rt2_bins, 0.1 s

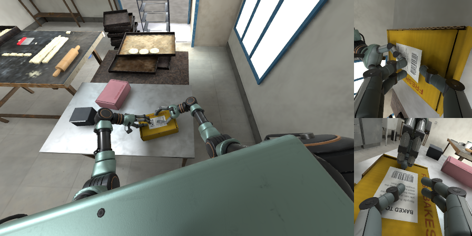R 525 -9 90, 7 94 -34, 93 6 36, 29, tips 0 -23 145, 12 23 146, -12 23 147. L 499 65 99, 0 -76 -65, 0 65 -76, 22, tips 0 20 145, 12 -19 147, -12 -18 146. Base. Camera 115 -19 747, 49 -14 -86, -28 -96 0

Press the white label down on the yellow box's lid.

0 128 128 128 128 128 128 179 128 128 128 128 128 128 128 128 128 128 128 128 128 128 128 210 128 128 128 128 128 128 128 128 128 128 128 128
